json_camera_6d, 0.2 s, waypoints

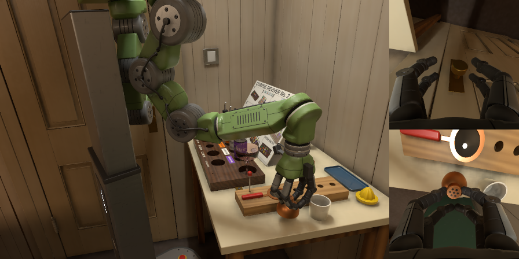R 266 195 681, 8 93 36, 94 -19 28, 22, tips 19 -19 147, 18 20 146, -18 7 142, -18 -7 142. L -216 -103 1349, -1 81 58, -95 18 -26, 65, tips 18 40 147, 18 -41 147, -18 -40 147, -18 40 147. Base. Camera 529, -7 -93 -36
{"right": {"position": [0.266, 0.195, 0.681], "rotation": [-0.325, -0.316, 0.891, 0.943, -0.185, 0.278], "gripper": 0.022, "thumb": [0.019, -0.019, 0.147], "index": [0.018, 0.020, 0.146], "middle": [-0.018, 0.007, 0.142], "ring": [-0.018, -0.007, 0.142]}, "left": {"position": [-0.216, -0.103, 1.349], "rotation": [0.316, 0.555, -0.770, -0.949, 0.177, -0.262], "gripper": 0.065, "thumb": [0.018, 0.040, 0.147], "index": [0.018, -0.041, 0.147], "middle": [-0.018, -0.040, 0.147], "ring": [-0.018, 0.040, 0.147]}, "base": [0.000, 0.000, 0.000]}

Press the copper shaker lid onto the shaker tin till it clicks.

{"right": {"position": [0.288, 0.146, 0.688], "rotation": [-0.405, -0.289, 0.867, 0.911, -0.207, 0.357], "gripper": 0.008, "thumb": [0.019, -0.013, 0.145], "index": [0.018, 0.011, 0.144], "middle": [-0.018, 0.011, 0.144], "ring": [-0.018, -0.011, 0.144]}, "left": {"position": [-0.216, -0.103, 1.349], "rotation": [0.316, 0.554, -0.770, -0.949, 0.177, -0.262], "gripper": 0.065, "thumb": [0.018, 0.040, 0.147], "index": [0.018, -0.041, 0.147], "middle": [-0.018, -0.040, 0.147], "ring": [-0.018, 0.040, 0.147]}, "base": [0.000, 0.000, 0.000]}
